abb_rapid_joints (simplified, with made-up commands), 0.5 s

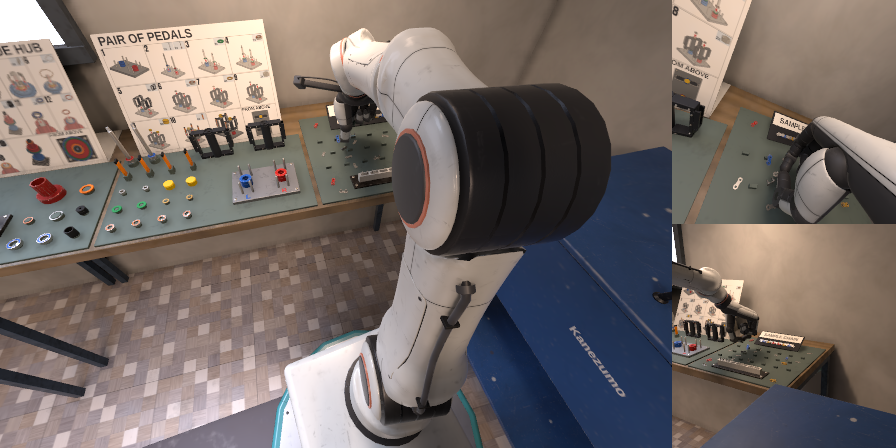R joints 13 2 105 -25 40 16, 647 -156 47, 6 3 -100, 88 -48 4, 0, tips 24 56 154, 26 75 157, 9 62 95, -14 58 86, -29 55 78. Torso joints 251. Base. Camera 12 110 510, 59 -21 -78, -36 -93 -1
MoveAbsJ [12.9,2.1,105.5,-25.1,39.7,15.8], v10, fine, tool0;
g_MoveTo 0.0;
Set_thumb [24.4,56.4,154.2];
Set_index [26.5,75.1,156.5];
Set_middle [9.1,62.0,95.4];
Set_ring [-13.7,57.7,85.7];
Set_little [-29.3,54.9,77.9];
Set_torso [250.8];
Set_base [0.0,0.0,0.0];

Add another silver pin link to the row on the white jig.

MoveAbsJ [26.4,-10.0,117.8,-0.6,38.9,-21.0], v300, fine, tool0;
Set_thumb [24.7,58.5,153.2];
Set_index [27.2,72.5,155.0];
Set_middle [9.0,62.0,95.3];
Set_ring [-13.9,58.0,85.5];
Set_little [-28.5,54.7,77.7];
